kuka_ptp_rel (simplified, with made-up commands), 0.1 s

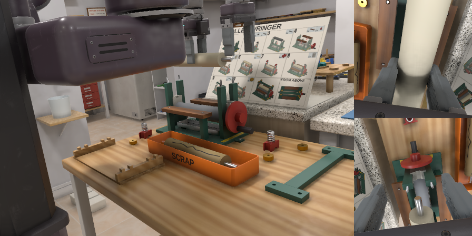R joints -10 27 28 81 0 44 -70, 493 -109 275, 0 0 -100, -99 17 0, 80. L joints -15 54 -10 92 0 44 -85, 521 62 252, -1 0 -100, 98 -17 -1, 43. Torso joints 863. Base. Camera -287 -520 324, 73 63 -26, 63 -77 -10

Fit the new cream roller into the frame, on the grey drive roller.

R: PTP_REL {A1 0.00, A2 0.05, A3 -0.03, A4 -0.06, A5 0.00, A6 0.05, A7 0.00}
L: PTP_REL {A1 -0.02, A2 0.58, A3 0.38, A4 -0.01, A5 0.01, A6 -0.95, A7 0.02}
L: GRIP(32.5)
